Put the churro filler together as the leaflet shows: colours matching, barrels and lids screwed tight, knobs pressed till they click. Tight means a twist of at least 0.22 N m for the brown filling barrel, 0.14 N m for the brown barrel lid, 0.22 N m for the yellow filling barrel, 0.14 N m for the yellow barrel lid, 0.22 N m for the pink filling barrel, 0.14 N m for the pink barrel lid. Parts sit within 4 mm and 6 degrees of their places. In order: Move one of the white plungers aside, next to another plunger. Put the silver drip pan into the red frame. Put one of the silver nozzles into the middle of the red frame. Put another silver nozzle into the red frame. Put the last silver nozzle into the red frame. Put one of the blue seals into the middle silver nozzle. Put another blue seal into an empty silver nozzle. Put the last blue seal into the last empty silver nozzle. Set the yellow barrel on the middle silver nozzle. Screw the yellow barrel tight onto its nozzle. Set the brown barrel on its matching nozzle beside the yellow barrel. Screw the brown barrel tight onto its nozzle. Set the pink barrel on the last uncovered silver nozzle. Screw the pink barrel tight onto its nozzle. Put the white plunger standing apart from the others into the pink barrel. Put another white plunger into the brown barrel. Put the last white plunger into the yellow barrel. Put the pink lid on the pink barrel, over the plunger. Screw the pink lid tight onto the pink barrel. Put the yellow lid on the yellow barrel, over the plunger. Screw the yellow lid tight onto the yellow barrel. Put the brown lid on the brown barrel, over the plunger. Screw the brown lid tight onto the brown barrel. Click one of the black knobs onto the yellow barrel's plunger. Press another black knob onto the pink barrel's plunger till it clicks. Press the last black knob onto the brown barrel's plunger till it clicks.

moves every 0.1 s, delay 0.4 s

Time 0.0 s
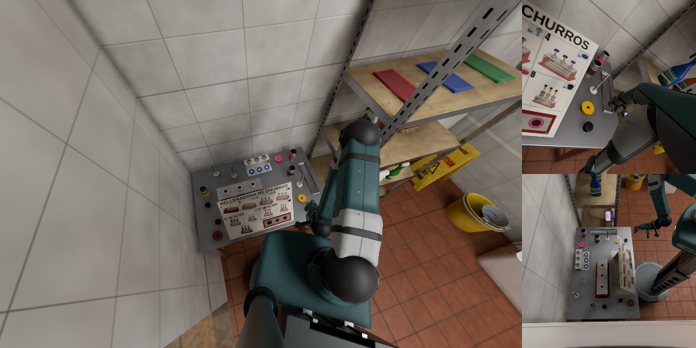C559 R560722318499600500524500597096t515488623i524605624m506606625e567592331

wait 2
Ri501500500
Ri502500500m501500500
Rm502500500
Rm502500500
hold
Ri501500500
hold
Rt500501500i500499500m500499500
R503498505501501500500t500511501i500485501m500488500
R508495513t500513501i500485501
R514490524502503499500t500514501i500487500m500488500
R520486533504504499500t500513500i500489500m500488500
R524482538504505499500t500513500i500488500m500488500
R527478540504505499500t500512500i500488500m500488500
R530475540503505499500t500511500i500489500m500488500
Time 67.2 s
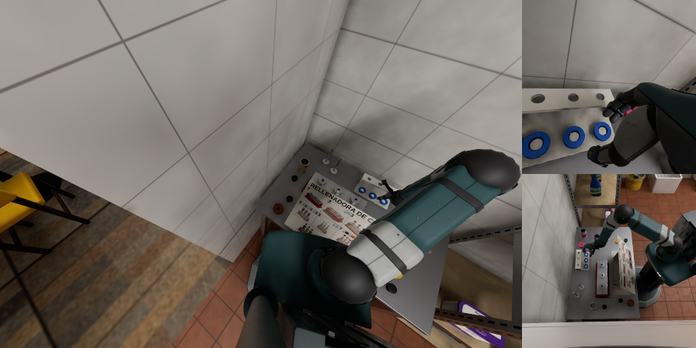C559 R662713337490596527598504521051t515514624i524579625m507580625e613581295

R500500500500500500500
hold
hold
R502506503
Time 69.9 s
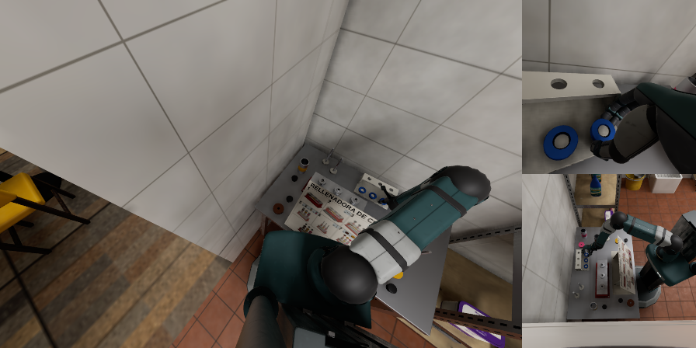C559 R670727338491595529598504518033t515523624i524570625m506571625e618596296

R466459503499495501500
R459461505499494501500
R454465506499493501500
R450470507499493501500
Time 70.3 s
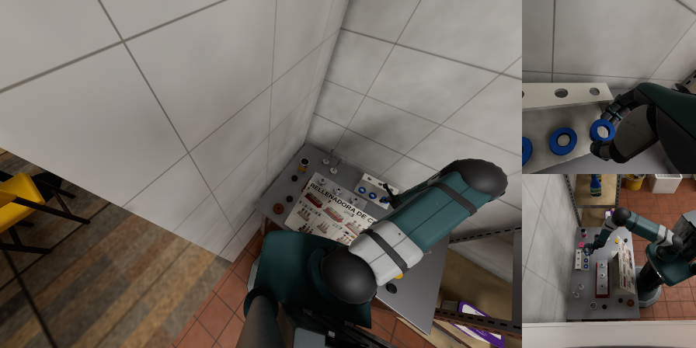C559 R664715336491595529598503519033t515522624i524570625m506570625e613581295

R448474508500492501500
R446478509499491501500
R445482509499490501500
R444485509499489501500
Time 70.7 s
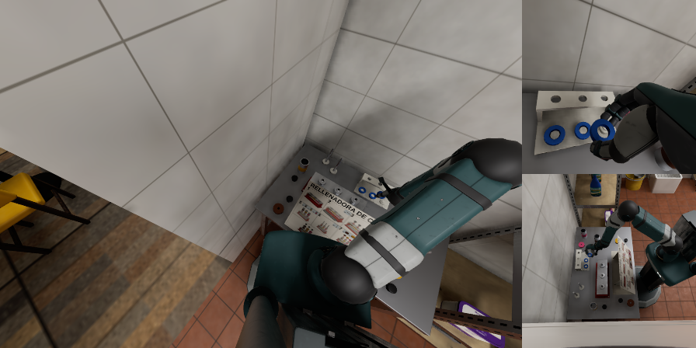C559 R647700338488596527596504527033t516522624i524570625m506570625e602565295

R444488509499489501500
R446492509499489501500
R450497509499489501500
R459504507500491501500t500513497m500494498
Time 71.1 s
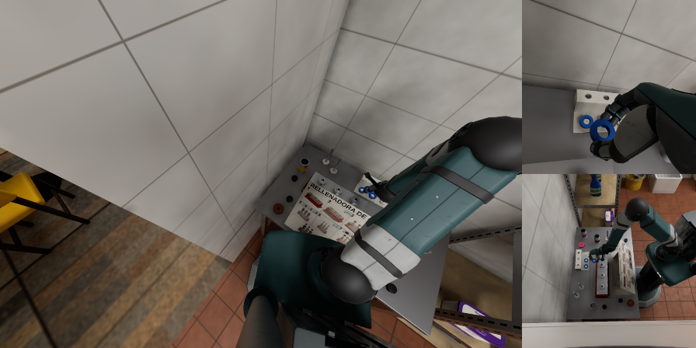C559 R628692340485596525592505538033t516522624i524570625m506570625e593557295

R470507506500494501500
R484506504500497501500
R493502502
hold
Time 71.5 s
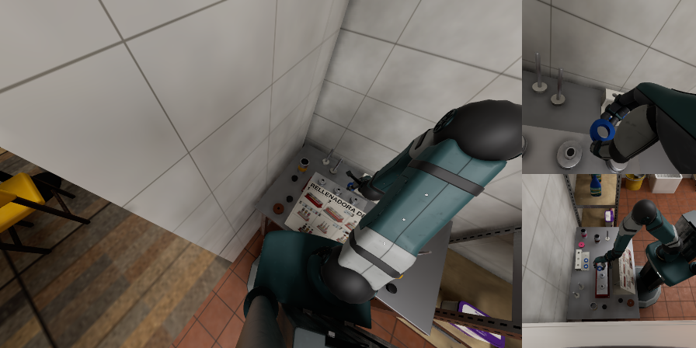C559 R605688343480596521584506553033t516522624i524570625m506570625e581552298

hold
hold
hold
R500508501
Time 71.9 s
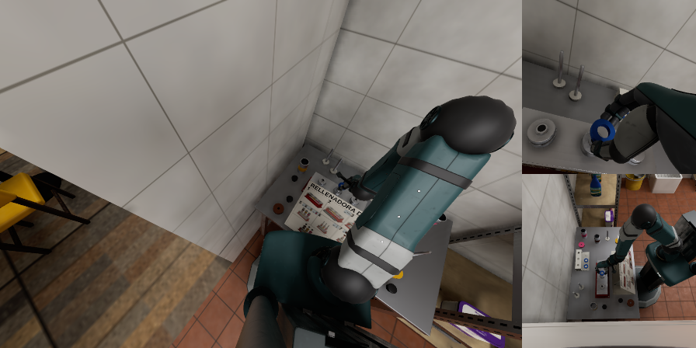C559 R599690344478596520582507557033t515522624i524570625m506570625e580552300

R500515501500499500500
R500520502
R500519501
R500517500
R500513500
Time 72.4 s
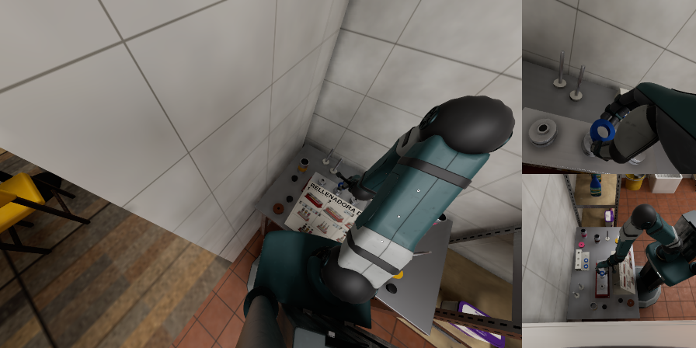C559 R599692344478596520582507557033t515522624i524570625m506570625e581555303

R500507500
hold
hold
Rt501509498i500495499m500495498
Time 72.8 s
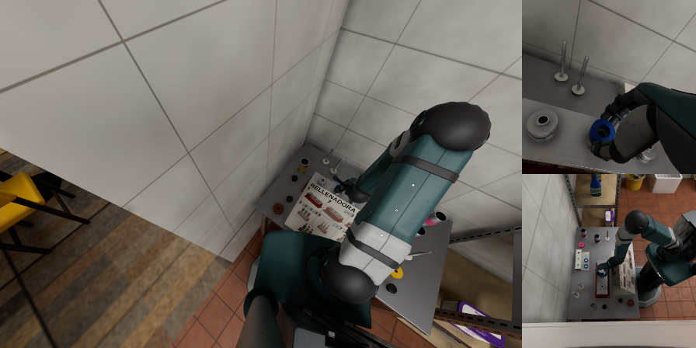C559 R599700345478596520582507557033t515522624i524570625m506570625e584561307

R500501500t500503500i500498500m500498500
Rt500499500i500501500m500501500
Rt500497500i499503500m500503500
Rt500495500i500505500m500505500
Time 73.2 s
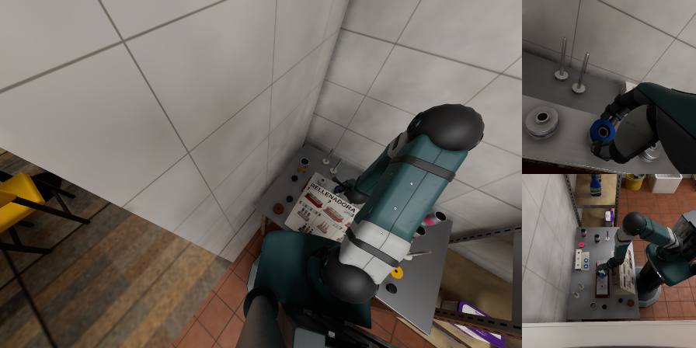C559 R599701345478596520582507557033t515522624i524570625m506570625e584562308

Rt500492500i500509500m500509500
Rt501495500i500507500m500507500
Ri500504500m500504500
hold
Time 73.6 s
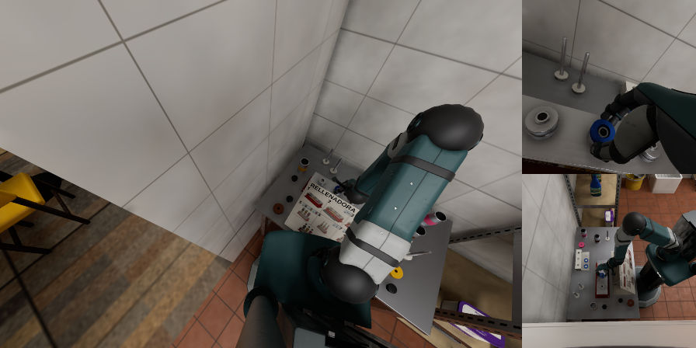C559 R599701345478596520582507557038t514520624i524572626m506573625e584562308

hold
hold
hold
R501490500
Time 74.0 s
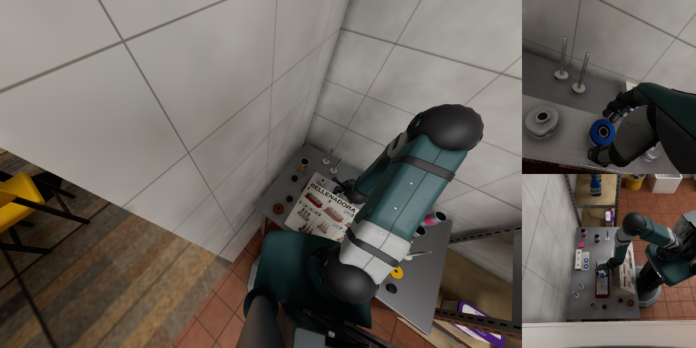C559 R599701345478596520582507557051t515514624i524580626m506580625e584562308

R505482500500501500500
R520483500500504500500
R536491501500508500500
R548499505501509500500
R551505509501509499500
R552510512501507499500
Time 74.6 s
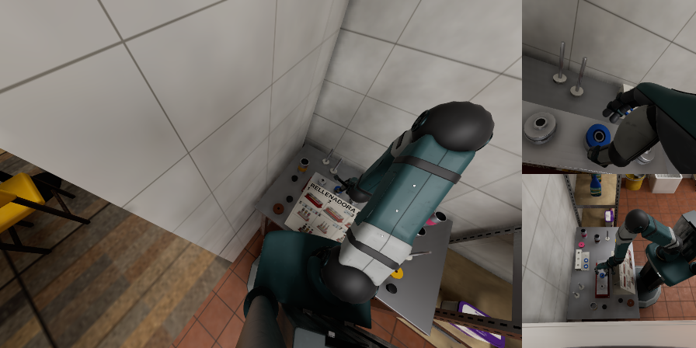C559 R601696345479596520582507556051t515514624i524580626m506580625e583559305

R552513513500507499500
R552515510500507499500
R550517503501507499500
R546522491501508499500
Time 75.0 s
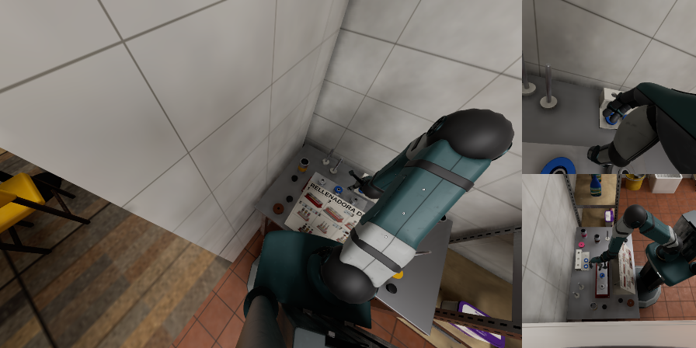C559 R622697349482595524589506545051t515514624i524580626m506580625e592562302

R540526481501508499500
R534531481501507498500
R529532486501505498500
R522529492500504499500
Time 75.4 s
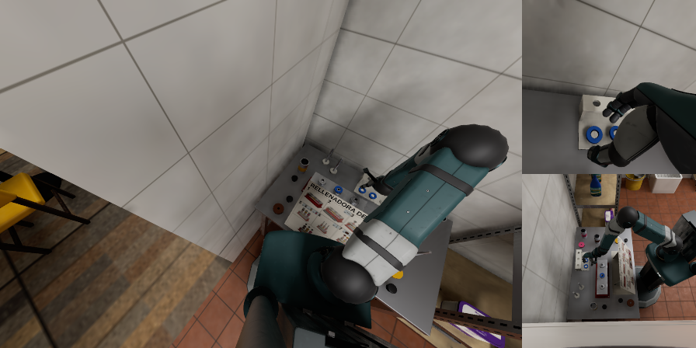C559 R640703351484595525593505537051t515514624i524580626m506580625e599569302

R515521496
R507511498
hold
R501500499
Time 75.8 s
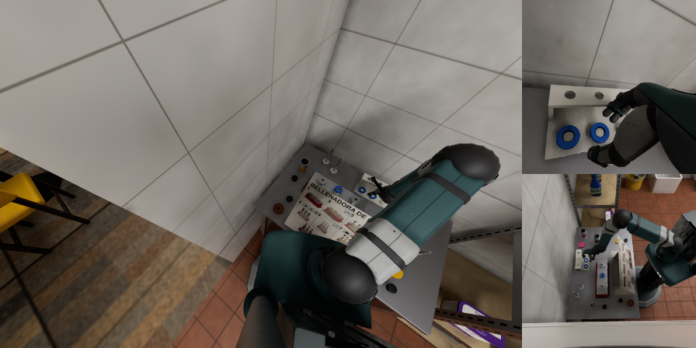C559 R653716345488595527596504528051t515514624i524580626m506580625e609581301

hold
hold
hold
R502507503
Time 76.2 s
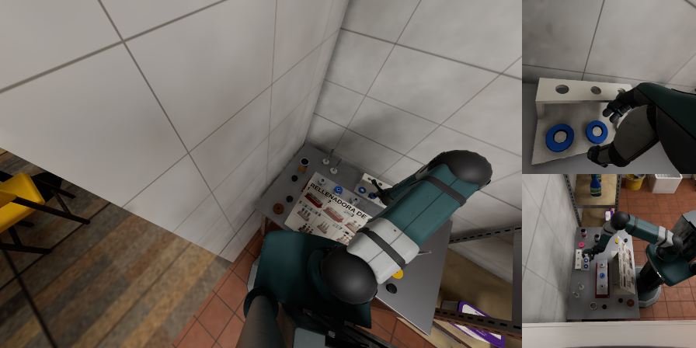C559 R656720345489596527596504527051t515514624i524580626m506580625e612587301

R505514506
R505518506
R503516504
R501511502
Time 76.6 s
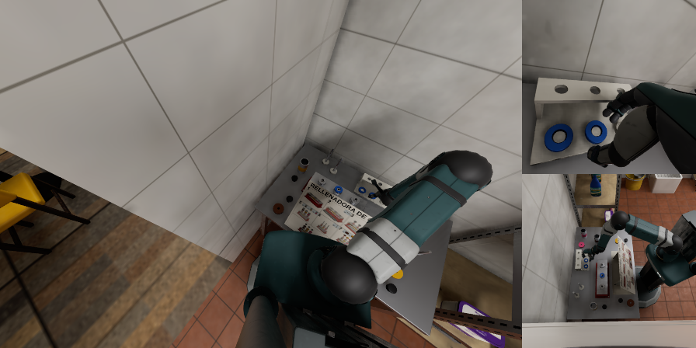C559 R656721345489596527596504527051t515514624i524580626m506580625e612588301

R500504500
hold
hold
Rt500506500i500495500m500495500
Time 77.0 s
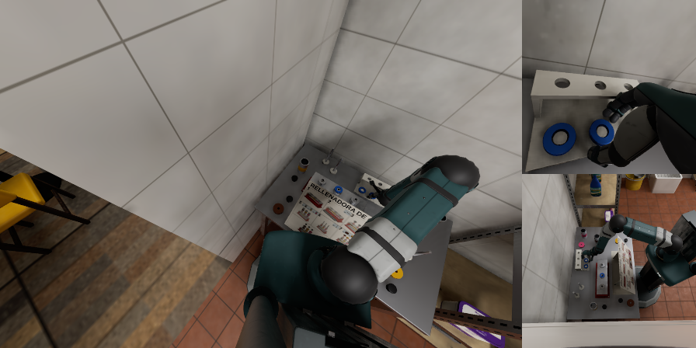C559 R658727347488595527596504527051t515514624i524580626m506580625e613593302

hold
Ri500494500m500495500
Rt500504500i500494500m500495500
Rt500504500i500494500m500495500
Ri500494500m500495500
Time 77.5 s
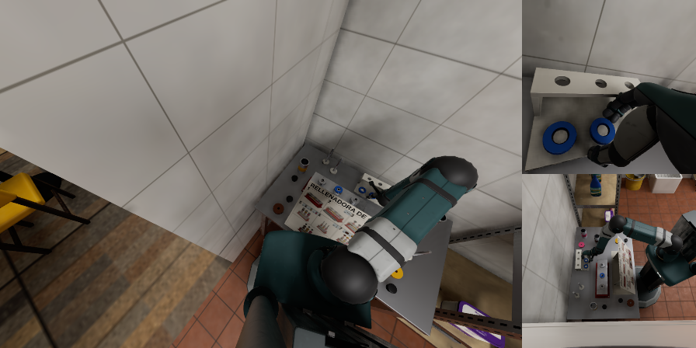C559 R658727347489595527596504527049t515515624i524579626m506579625e613594303

Rt500499500i500499500m500495500
Rt500503499i500497499m500498499
Rt500509498i499495498m500497498
Rt501513498i499494499m500496498
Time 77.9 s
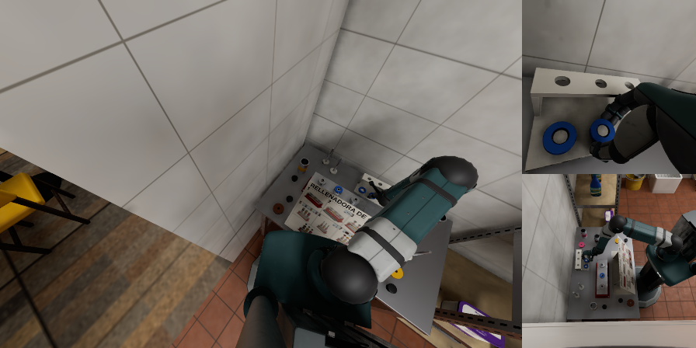C559 R658727347488595527596504527037t515521624i524571626m506572625e613594303

R499499500t501510499i499495499m500497499
R499491498m500496499
R497481496i499494499
R492472493
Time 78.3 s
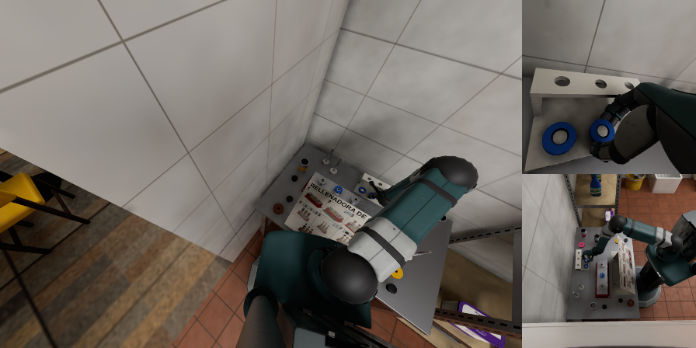C559 R658727347488595527596504527034t515521624i524570625m506571625e613594303

R486465491t501510498
R480458491500499501500i499494499m500495499
R475453491t501512497i499493498
R468454489499498501500t501513497m500494498
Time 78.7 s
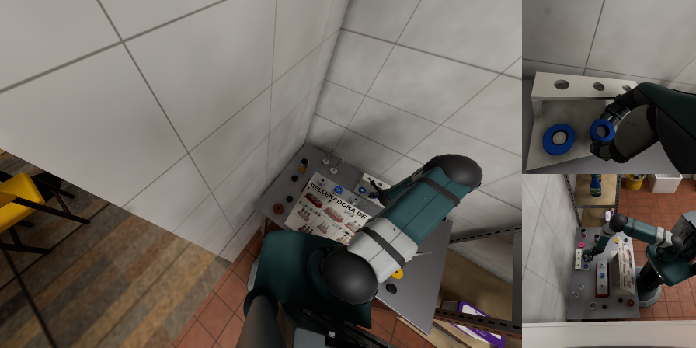C559 R657722345489595527596504527034t515522625i524570626m506571625e612587301

R463459487499497501500
R458465486499496501500
R454470485499496502500
R452478484499495502500
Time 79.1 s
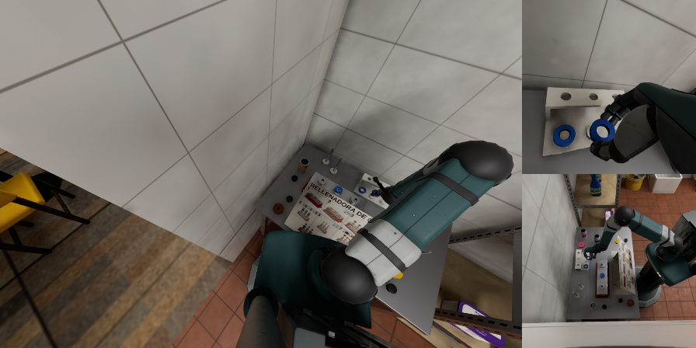C559 R650707342488595528596504528034t515522624i524570626m507571625e607574298

R454486485499495502500
R463498489499496501500
R475506493499497501500
R487506497499498501500
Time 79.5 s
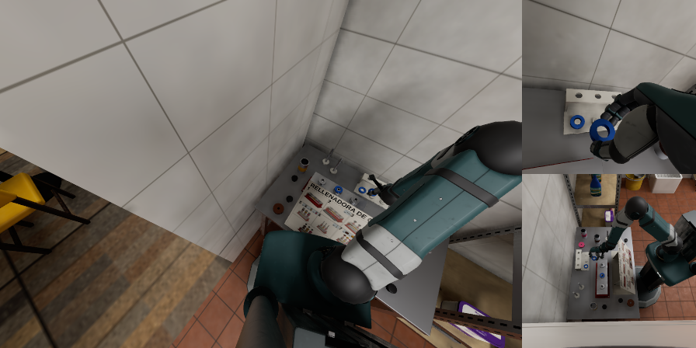C559 R631691335486595526594505533033t515522624i524570625m507570625e593554292

R495502500
hold
hold
hold
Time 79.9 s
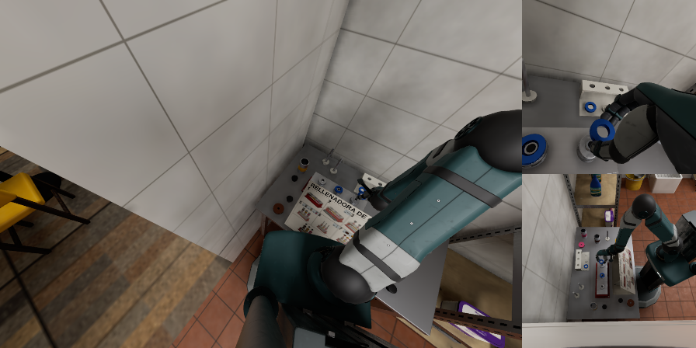C559 R618690330483596524592506538033t515522624i524570625m507570625e590552292

hold
R499508500
R499516501
R500520501
R501520501
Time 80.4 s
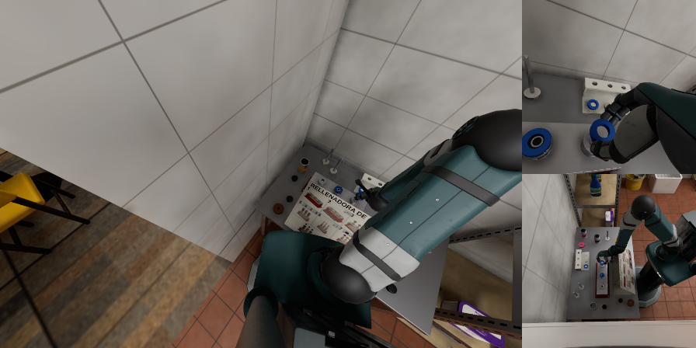C559 R617690330483596524592507538033t515522624i524570625m507570625e589552292

R500517500
R500513500
R500507500
R500503500
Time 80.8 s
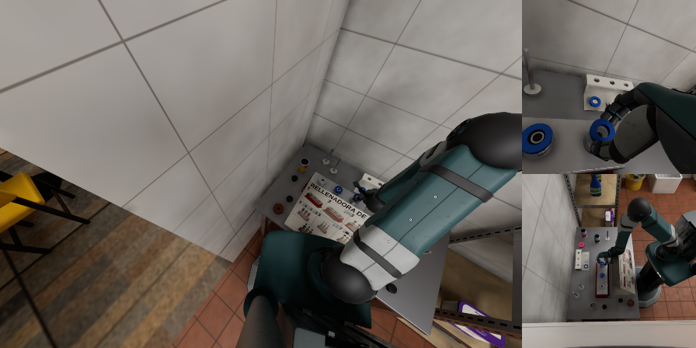C559 R617695330483596524592507538033t515522624i524570625m507570625e592557295

hold
hold
Rt501509498i500495499m500496499
Rt500503500i500498500m500499500
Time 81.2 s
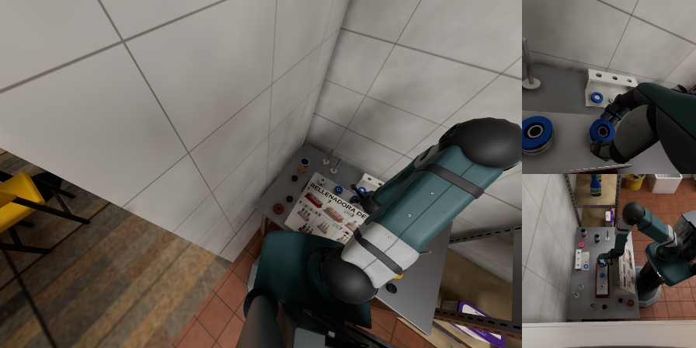C559 R617701331483596524592507538033t515522624i524570625m507570625e595562299

Rt500499500i500501500m500501500
Rt500497500i499503500m500503500
Rt500495500i500505500m500505500
Rt500492500i500509500m500509500
Rt500495500i500507500m500506500
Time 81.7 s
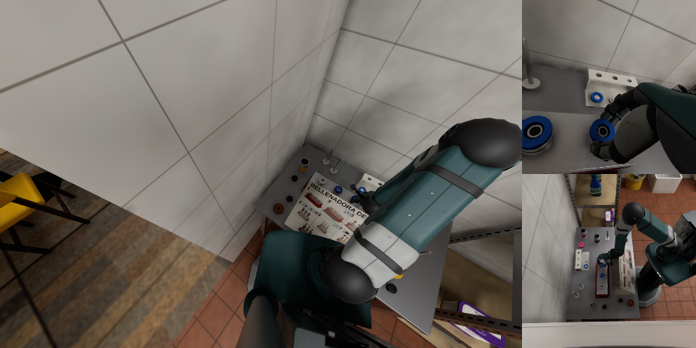C559 R617701331483596524592507538035t515521624i524570626m507571625e596562299

Ri500504500
hold
hold
hold
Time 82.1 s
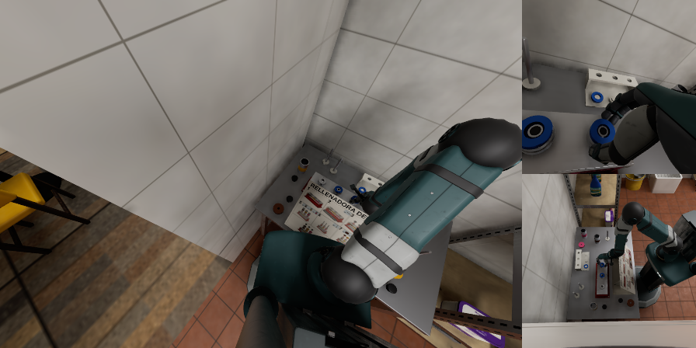C559 R617701331483596524592507538045t515516624i524576626m507576625e596562299

hold
R500491500
R500481500
R504470503
R509467508501501500500
R521476518502502500500
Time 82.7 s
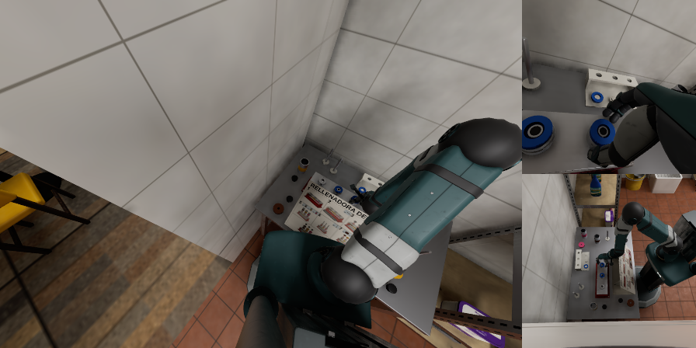C559 R617700330483596524592507538051t515514624i524580625m507579625e595561298

R532489526503504500500
R537505530503504500500
R535517528503504500500
R529527523503503500500
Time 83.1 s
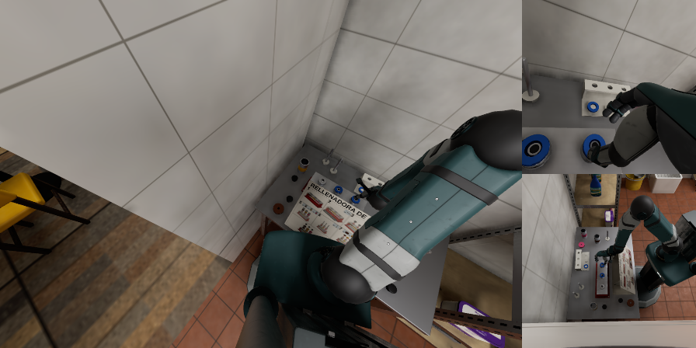C559 R621688334484595525593506537051t515514624i524580625m507580625e590552292

R523534518503503499500
R518539513503502499500
R515541510502502499500
R512541508
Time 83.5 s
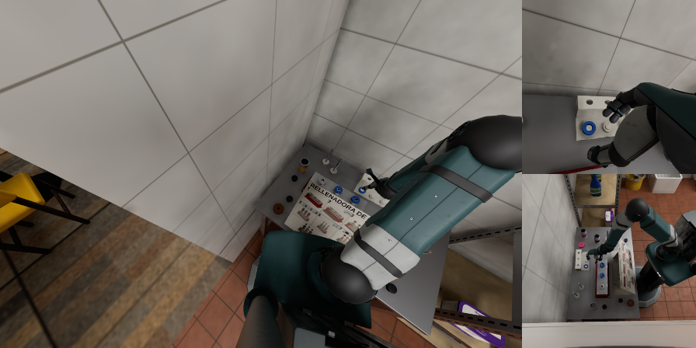C559 R635694346484594530595506532051t515514624i524580625m507580625e596561297

R510538507501501500500
R508531505501501500500
R506522503
R503512501
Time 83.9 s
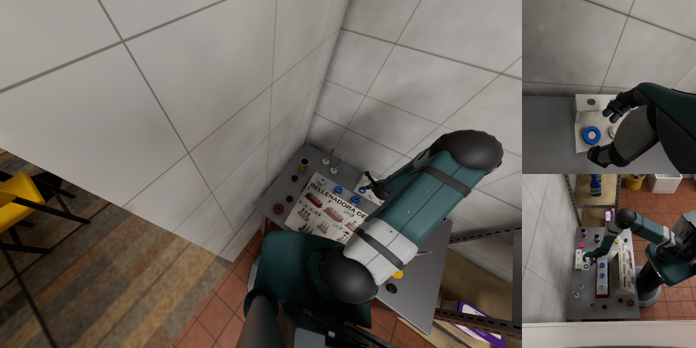C559 R641710351486593533595504530051t515514624i524580625m507580625e603577304

hold
hold
hold
R503507504
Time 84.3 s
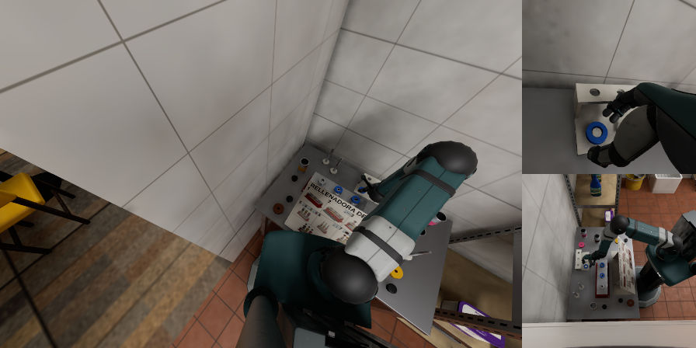C559 R644720353486593533596504529051t515514624i524580625m507580625e606586307

R504514507
R504518506
R502516503
R501510501
hold
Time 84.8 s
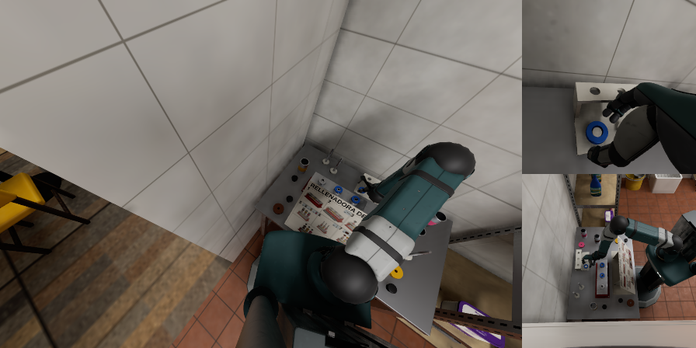C559 R644721354486593533596504529051t515514624i524580625m507580625e607588307

R500501500
hold
Rt500506500i500495500m500495500
hold
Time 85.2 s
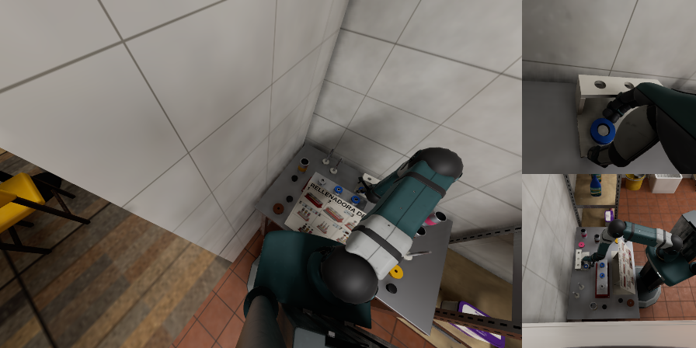C559 R645727355486593533596504529051t515514624i524580625m507580625e608594309

Ri500495500m500495500
Rt500504500i500494500m500495500
Rt500504500i500495500m500495500
Rt500504500i500494500m500495500
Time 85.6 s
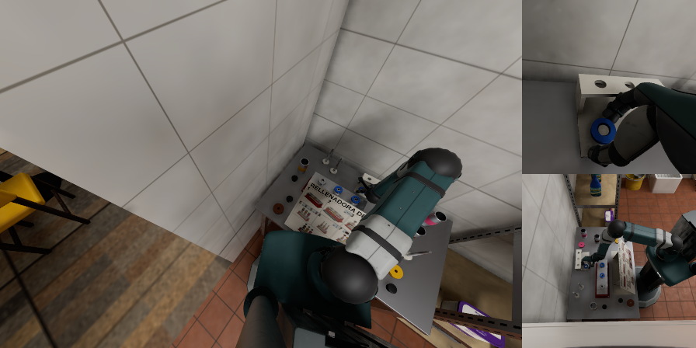C559 R645728355486593534596504529046t515516624i524577626m507577625e608594309

R500500500t500499500i500499500m500499500
Rt500504499i499497499m500498499
Rt501510498i499495498m500496498
Rt501514497i499493498m500494498
